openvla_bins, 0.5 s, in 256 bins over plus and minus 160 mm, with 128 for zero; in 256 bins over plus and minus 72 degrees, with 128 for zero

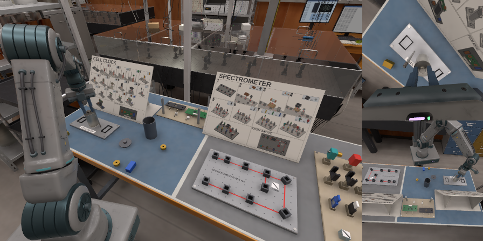R -456 -52 863, 1 78 62, 90 -28 34, 23. Base. Camera 595, -1 -78 -62

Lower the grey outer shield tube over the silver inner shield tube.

128 119 121 128 128 128 54 128 128 128
